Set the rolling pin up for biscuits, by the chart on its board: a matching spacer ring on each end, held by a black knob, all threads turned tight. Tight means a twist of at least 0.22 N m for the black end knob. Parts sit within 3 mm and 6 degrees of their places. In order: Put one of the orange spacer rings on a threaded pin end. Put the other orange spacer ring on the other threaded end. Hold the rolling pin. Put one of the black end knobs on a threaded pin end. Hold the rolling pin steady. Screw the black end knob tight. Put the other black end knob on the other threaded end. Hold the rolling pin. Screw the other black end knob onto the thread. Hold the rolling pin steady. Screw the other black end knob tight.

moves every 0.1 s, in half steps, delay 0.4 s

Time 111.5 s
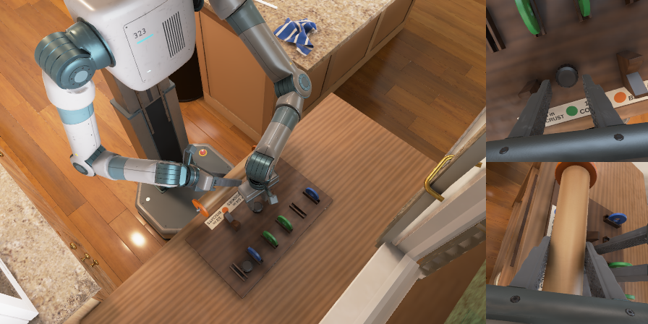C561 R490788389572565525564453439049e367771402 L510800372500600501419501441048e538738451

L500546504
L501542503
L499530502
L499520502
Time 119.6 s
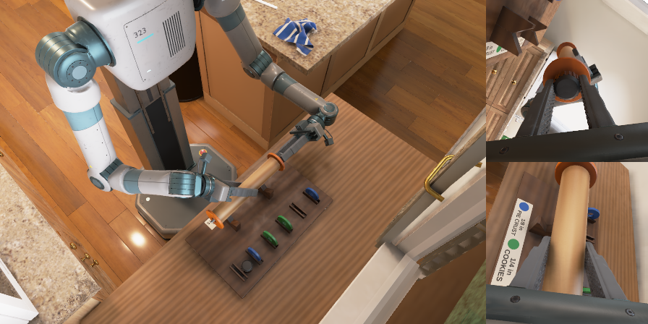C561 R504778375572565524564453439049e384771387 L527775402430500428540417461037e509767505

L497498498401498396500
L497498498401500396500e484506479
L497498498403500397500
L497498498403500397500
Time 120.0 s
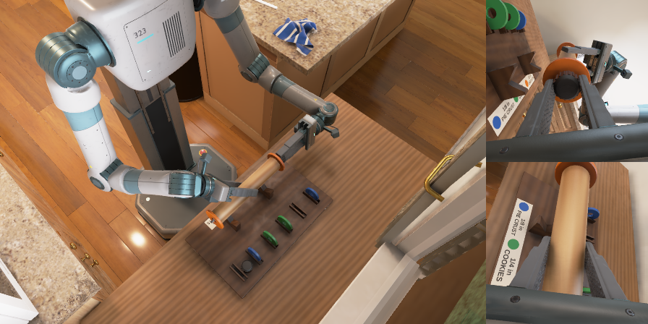C561 R504778375572565524563453439049e384771387 L527775402430500428483403516037e507768502

L497498498402500398500e488504481
L497498498402498398500
L496496500403498397500
L497496498407498402500e490502482
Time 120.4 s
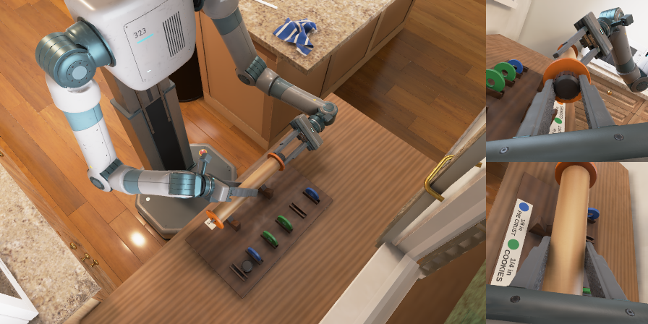C561 R504778375572565525563453439049e384771387 L527775402431500428437452560037e504769499

L497496498433500428500
L497498498464500463500
hold
hold
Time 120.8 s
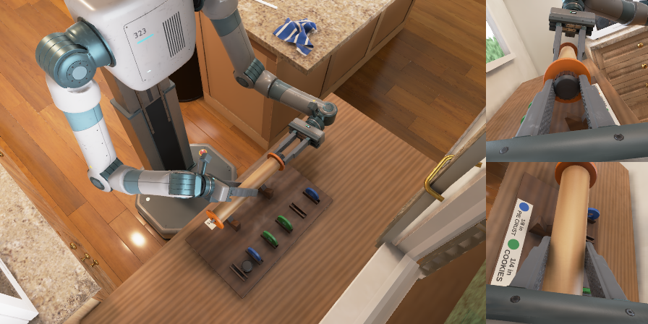C561 R504778375572565525564453439049e384771387 L527775402431500427434541563037e502770496

hold
L496498500498500499514
hold
hold
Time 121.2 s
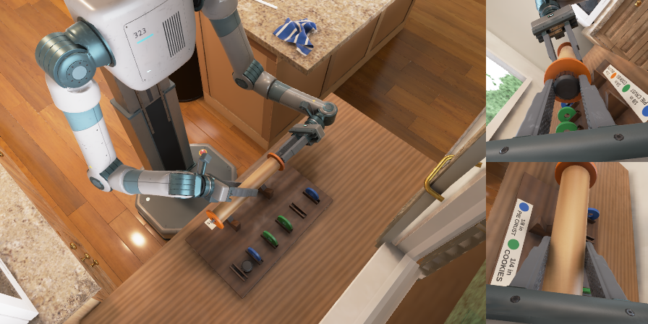C561 R504778375572565525564453439049e384771387 L527775402431500427447568551037e501770495

L499498502
L499498502506500506500
L499498502532500533500e520494526
L499498502564500565500
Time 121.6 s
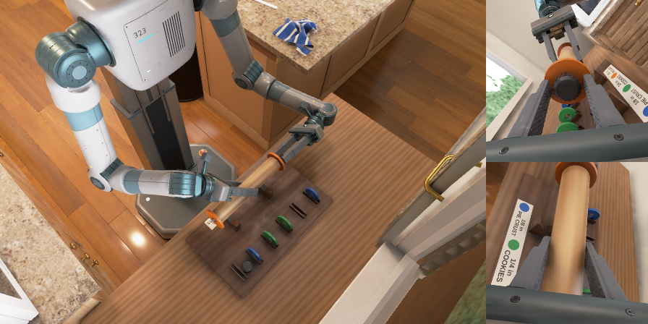C561 R504778376572565525564453439049e384771387 L527775402431499428447568550051e501770495

L498498503586500590500
L499498502595500600500
L497498501596500601500e516494516
L497498501596500601500
L497498501596500601500
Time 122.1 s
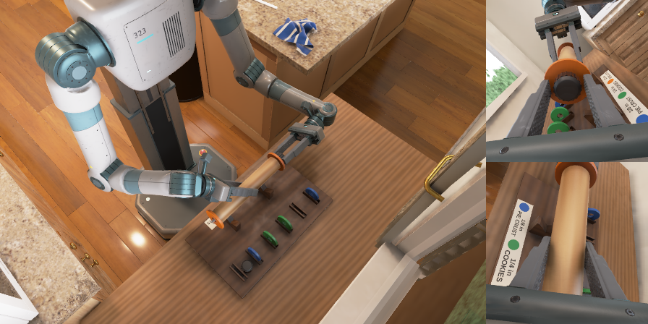C561 R504778375572565525564453439049e384771387 L527775402431500427437550559051e503769498

L497498501596500601500e519492516
L499498502596500601500
L499498502596500601500
L499498502598500602500e520492517
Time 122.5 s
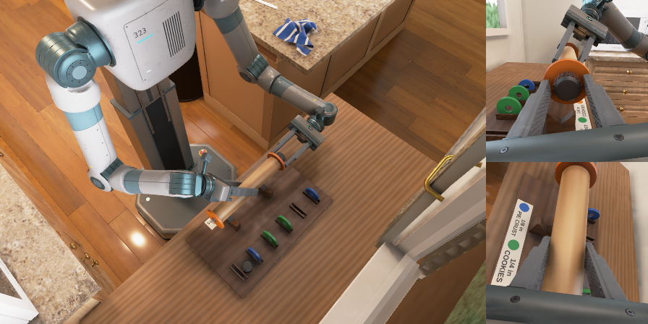C561 R504778376572565525564453439049e384771387 L527775402431500428433462564051e507768503

L499498502598500602500
L497496501596500601500
R497496501 L497498501596500601500e522488518
L497498501596500601500
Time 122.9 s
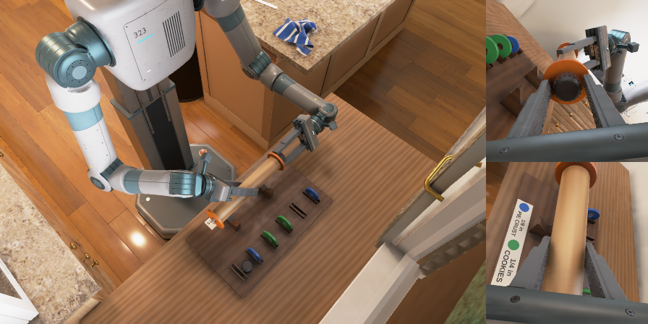C561 R504778376572565525564453439049e384771387 L527775402431500428468410530051e509767505

L496498502598500602500
L499498502598500602500e526486520
L496498502596500601500
L497498501596500601500
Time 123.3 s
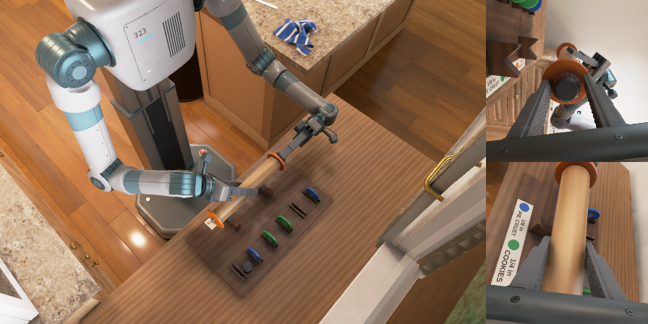C561 R504778376572565525564453439049e384771387 L527775402430500428526407474051e513765509

L497498501596500601500e528482519
L499498502596500601500
L499498502596500601500
L497498501596500601500e534478517
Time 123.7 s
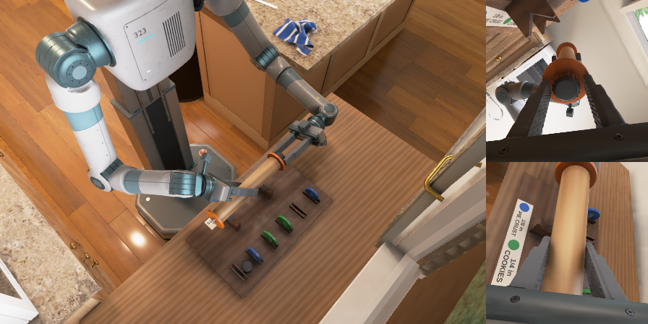C561 R504778376572565525564453439049e384771387 L527775402430500428567465435051e517763512

L497498501592500596500
L497498501565500568500
L497498501534500536500
hold
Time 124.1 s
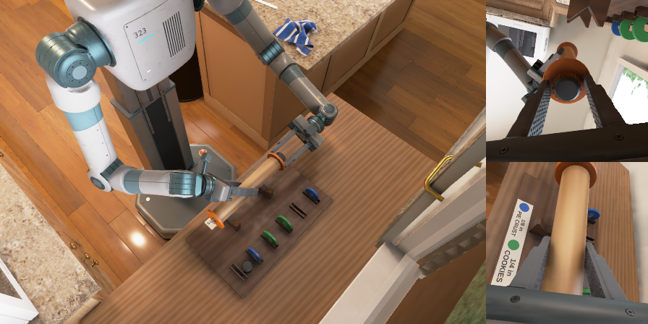C561 R504778376572565525564453439049e384771387 L527775402431499428564545438051e522759516

hold
hold
L497498501500500500480
hold
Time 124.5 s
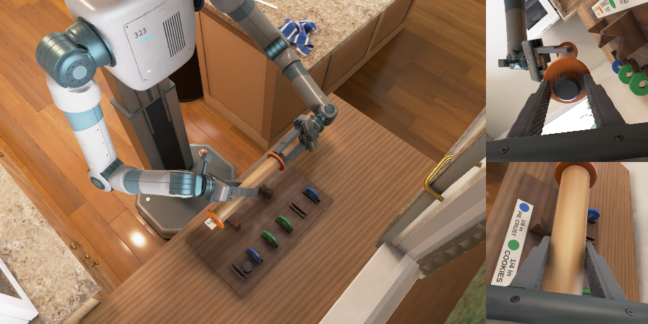C561 R504778376572565525564453439049e384771387 L527775402431499428533588467051e527756519

hold
hold
L497496501494500494493
L497496501466500466504
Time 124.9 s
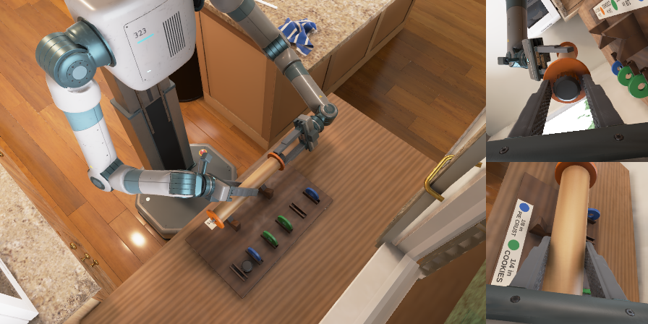C561 R504778376572565525564453439049e384771387 L527775402431499428532589468037e527756519

L497496501437500433500e474518480
L497498501414500410500
L497498501405500400500
L497500501404500399500
L497498501402500398500e470522473
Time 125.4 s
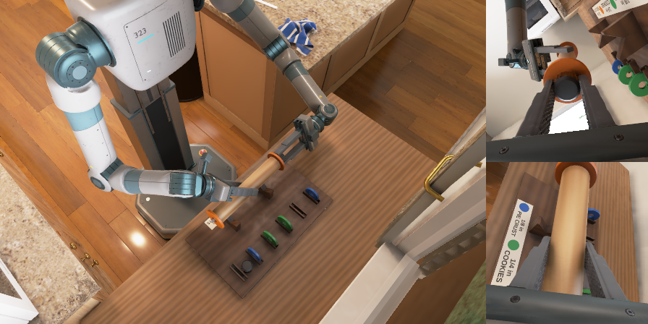C561 R504778376572565525564453439049e384771387 L527775402431499428541582460037e525757518

L497498501402500398500
L497498501402500398500
L497498501404500399500e473516475
L497498501404500399500
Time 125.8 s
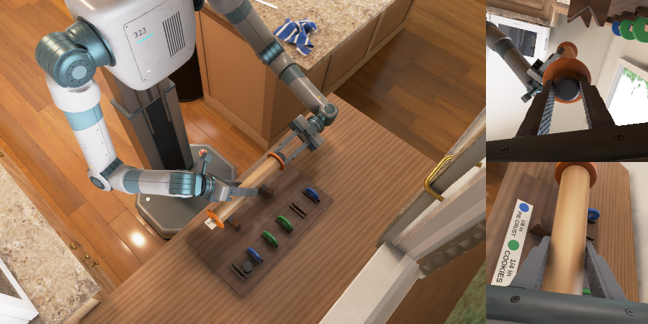C561 R504778376572565525564453439049e384771388 L527775402431499428569527433037e521760515

L499498502404498399500
L499498502402498398500e475514476
L499498502402498398500
L499498502403500397500
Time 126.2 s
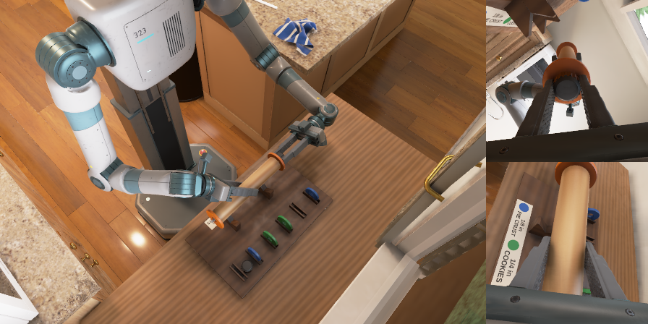C561 R504778376572565525563453439049e384771388 L527775402430500428561447441037e516763511

L498498499402500398500e480510474
L500498500403500397500
L500498500402500398500
L499498502403500397500e483508478
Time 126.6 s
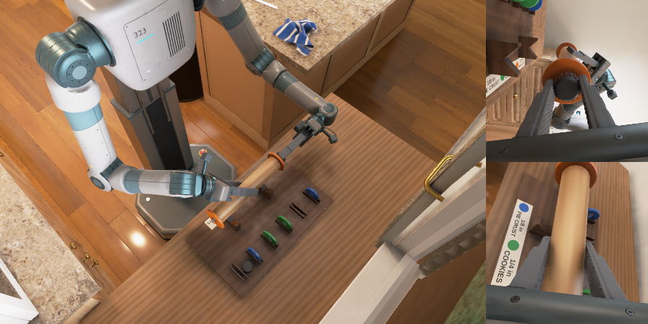C561 R504778376572565525563453439049e384771388 L527775402431500428513402488037e512766508

L499498502404498399500
L499498502404498399500
L499498502404498399500
L500498500402498398500e485504478
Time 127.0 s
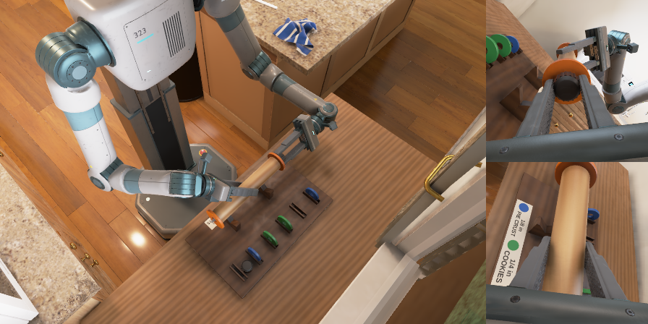C561 R504778376572565525563453439049e384771388 L527775402431500428456421542037e508767504

L500498500402498398500
L500496500408498404500
L499496502434498431500
hold
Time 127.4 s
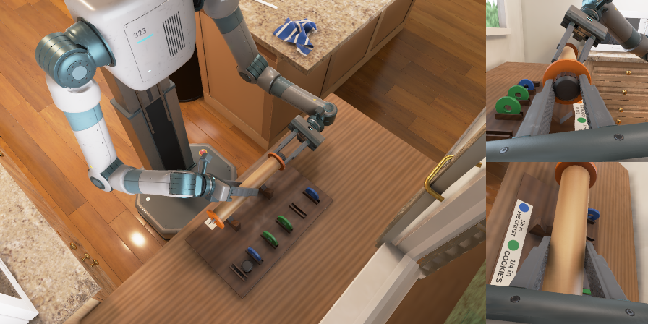C561 R504778376572565525564453439049e384771387 L527775402431500428428491569037e505768501

hold
hold
hold
L499498502500498500513
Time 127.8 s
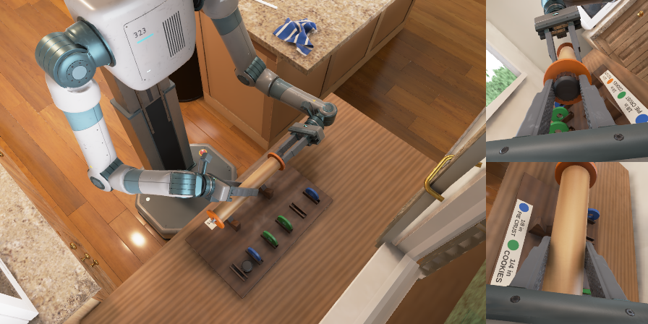C561 R504778376572565525564453439049e384771387 L527775402431500428445566552037e503769498

hold
hold
hold
L497498501506500506500
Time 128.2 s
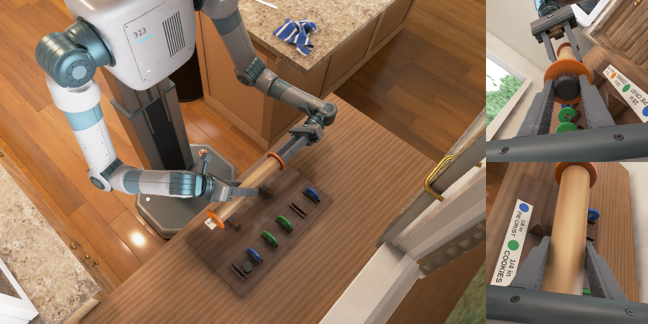C561 R504778376572565525564453439049e384771387 L527775402431500428447568550037e503769498

L497498501531500534500e505500496
L497498501561502566500
L497498501585500589500
L499498502596500598500e516496512
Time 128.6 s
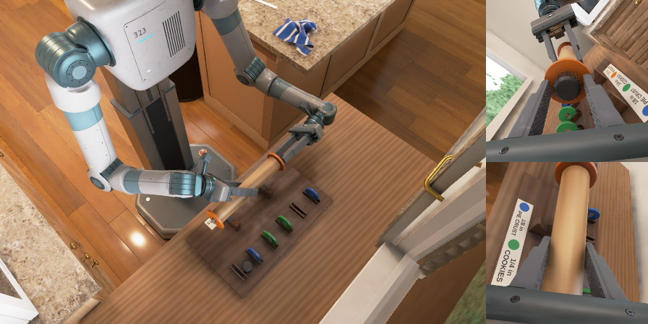C561 R504778376572565525564453439049e384771387 L527775402432500427447568550050e503769499

L499498502596500601500
L497498501595500602500
L497498501595500602500
L497498501598500602500e519492516
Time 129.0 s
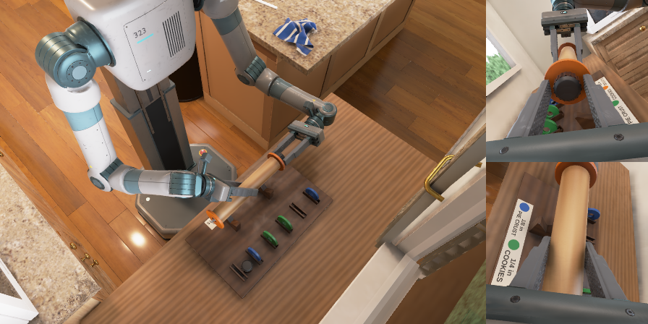C561 R504778376572565525564453439049e384771387 L527775402431500427431533565050e504769500

L499498502598500602500
L497498501596500601500
L497498501596500601500e520492514
L499498502596500601500
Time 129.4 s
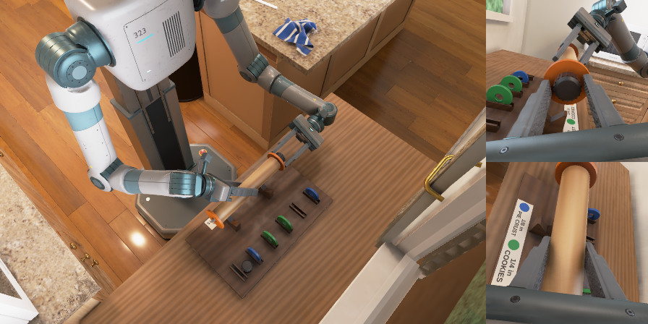C561 R504778376572565525564453439049e384771387 L527775402431500428436453561050e507768503

L499496502596500601500
L499498502596500601500e524488519
L496498502598500602500
L497498501598500602500
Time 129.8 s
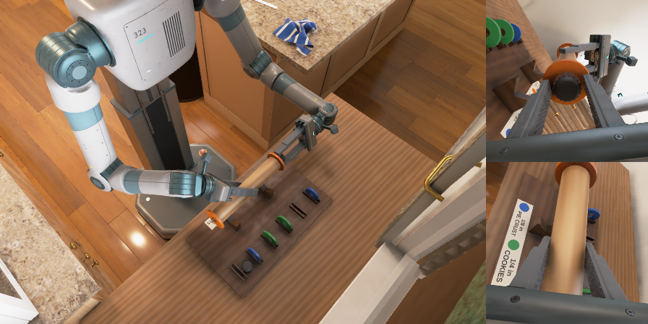C561 R504778376572565525564453439049e384771387 L527775402431500428490401509050e511766507

L497498501598500602500e525486517
L497498501596500601500
L497498501596500601500
L496498502596500601500
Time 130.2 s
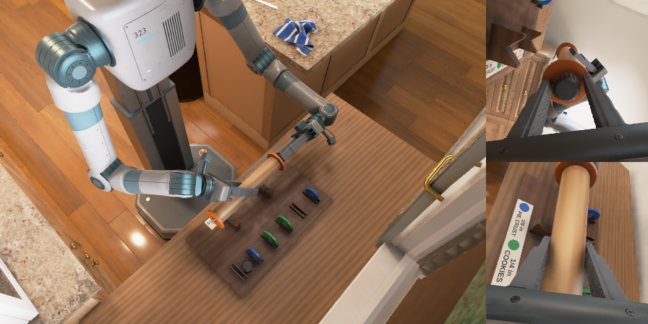C561 R504778376572565525564453439049e384771387 L527775402430500428540417461050e514765509

L499498502596500601500e530482520
L499498502596500601500
L497498501596500601500
L499496502592500596500e530478515
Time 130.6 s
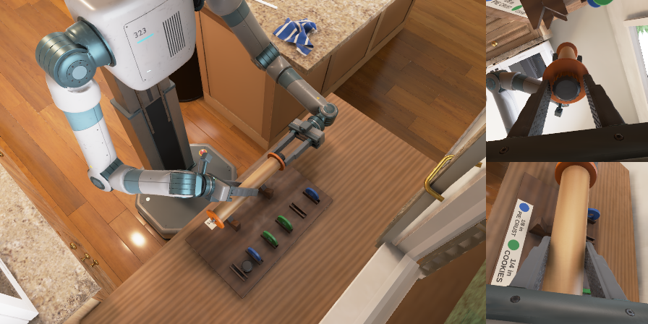C561 R504778376572565525564453439049e384771387 L527775402430500428571485431050e518762513

L497498501565500568500
L497498501534500536500
hold
hold
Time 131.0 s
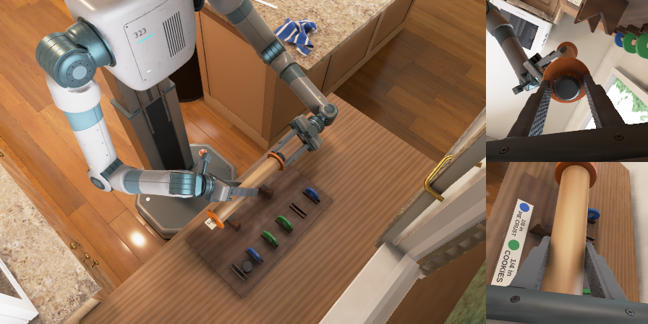C561 R504778376572565525564453439049e384771387 L527775402431499428556563446050e523758517

hold
L497498501498500499481
hold
hold
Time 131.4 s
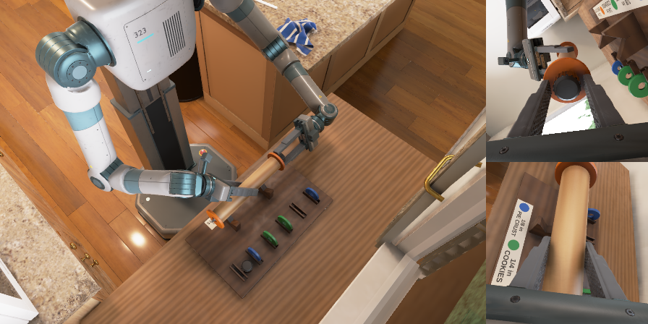C561 R504778376572565525564453439049e384771387 L527775402431499428532589468050e526757518

L497498501500500500500
L497498501496500495493
L497498501468500467504
L497498501436500435500
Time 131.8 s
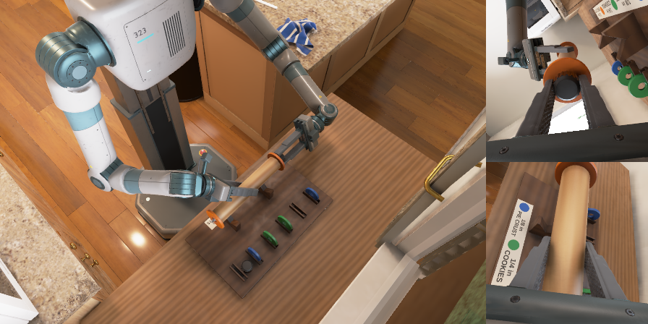C561 R504778376572565525564453439049e384771387 L527775402431499428533589468037e526757518

L497498501414500410500
L497498501405500400500e469524475
L497498501404500399500
L497498501402500398500
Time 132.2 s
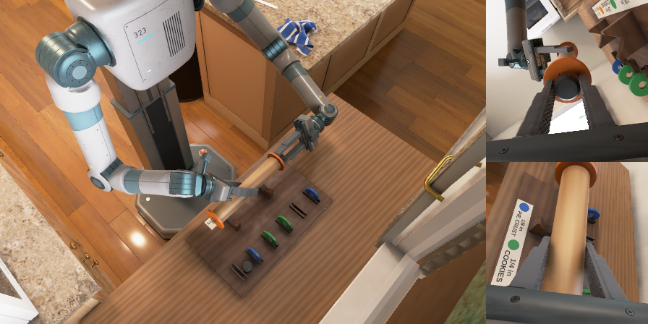C561 R504778376572565525564453439049e384771387 L527775402431499428537586464037e525757518

L497498501402500398500e471518474
L497498501402498398500
L497498501404498399500
L497498501404498399500e473514475
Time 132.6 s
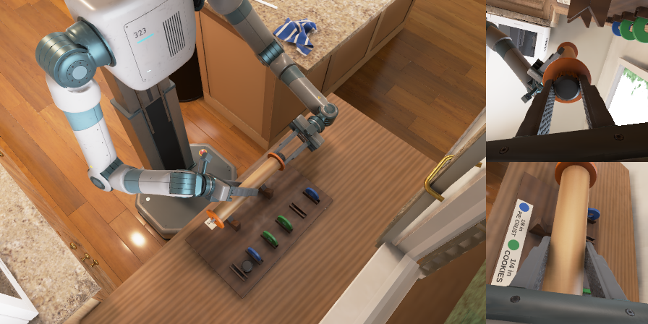C561 R504778376572565525564453439049e384771387 L527775402430499428569527433037e520760515

L497498501402500398500
L499498502402500398500
L499498502402500398500e477514475
L499498502402500398500
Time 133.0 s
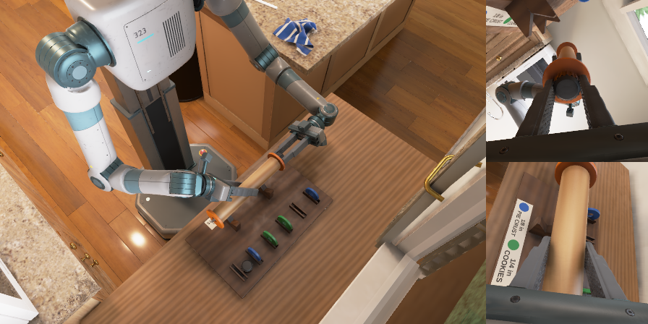C561 R504778376572565525564453439049e384771387 L527775402430500428561447441037e516763511

L498498499402498398500
L498498499402498398500
L500496500404498399500e481508477
L499498502405500398500
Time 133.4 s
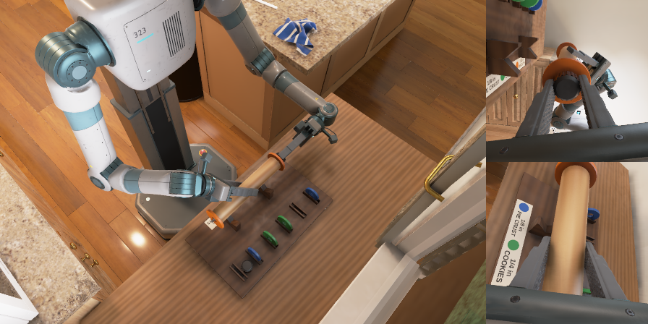C561 R504778376572565525563453439049e384771388 L527775402430500428513402488037e512765507

L499498502403500397500
L499498502403500397500e484506479
L500498500402498398500
L500496500402498398500
